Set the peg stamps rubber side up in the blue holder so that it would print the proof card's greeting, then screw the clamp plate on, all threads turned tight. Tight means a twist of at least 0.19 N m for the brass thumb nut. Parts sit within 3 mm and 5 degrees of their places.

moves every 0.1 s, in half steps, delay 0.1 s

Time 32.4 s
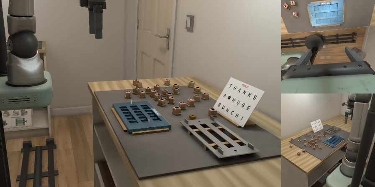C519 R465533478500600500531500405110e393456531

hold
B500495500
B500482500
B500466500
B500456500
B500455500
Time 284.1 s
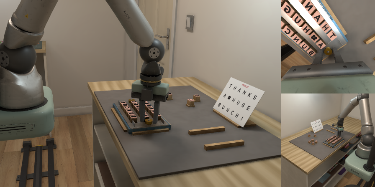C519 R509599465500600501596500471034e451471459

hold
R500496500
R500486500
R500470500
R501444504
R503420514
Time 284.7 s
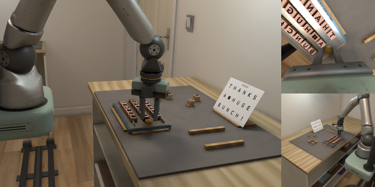C519 R509596465500600501596500471033e449470459

R509408546
R515408577500500500537
R522422602e482486534
R522444611e503498528
R519474589
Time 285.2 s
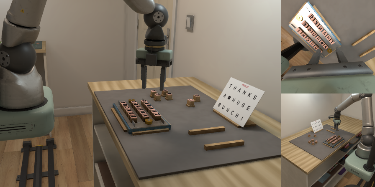C519 R512573481500600501596500471065e439463467

R513492559
R506498525
R503500508
hold
hold
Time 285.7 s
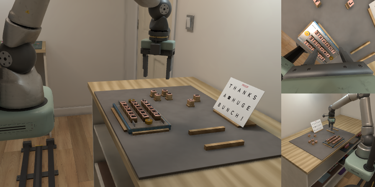C519 R515569494500600501596500471070e441464470

hold
hold
hold
hold
hold
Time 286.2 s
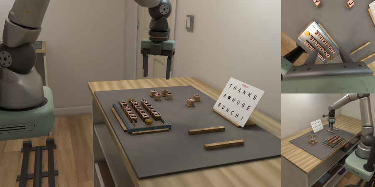C519 R515569494500600501596500471070e441464470

hold
hold
hold
hold
hold
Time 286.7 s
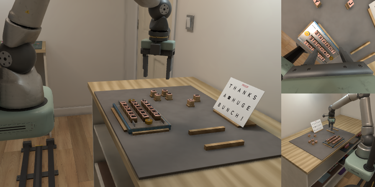C519 R515569494500600501596500471070e441464470

done
